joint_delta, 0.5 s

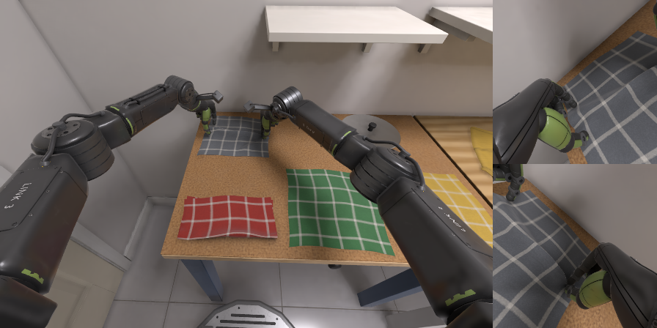R joints 73 8 -68 46 -129 56 -150, 697 -41 815, -1 9 -100, 98 17 0, 0, tips 15 33 124, 17 47 124, 7 45 63, -10 43 56, -22 42 51. L joints 82 19 -88 43 80 -48 18, 714 156 831, -3 -8 -100, -98 18 1, 29, tips 15 -17 124, 15 -77 126, 7 -44 74, -10 -40 66, -22 -39 59. Torso joints 341. Base. Head 2 48. Camera 103 4 1308, 67 2 -75, 3 -100 0

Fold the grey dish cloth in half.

R498500499499500499500500t501509498i501491496m500499500r500500500l500500500 L484487504474500514485500t500501500i500499500m500500500r500500500l501500499 B500500500 E500499
